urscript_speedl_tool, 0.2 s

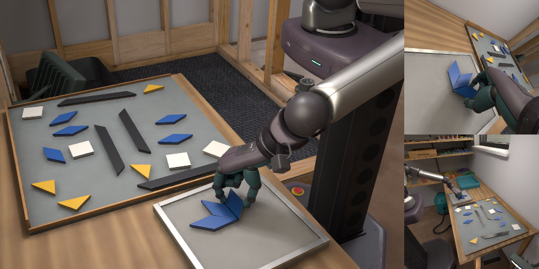R 64 616 670, 0 100 -2, -96 0 27, 18, tips 15 24 124, 15 70 125, 7 44 67, -10 41 60, -22 40 55. Base. Camera 650, 0 57 83, 100 0 0

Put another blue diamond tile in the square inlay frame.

speedl(in_tool([0.004, 0.004, -0.001, 0.00, 0.00, 0.00]), a=5)
rq_move(247)
set_thumb([0.000, 0.000, 0.000])
set_index([0.000, 0.000, 0.000])
set_middle([0.000, 0.000, 0.000])
set_ring([0.000, 0.000, 0.000])
set_little([0.000, 0.000, 0.000])
set_base([0.000, 0.000, 0.00])
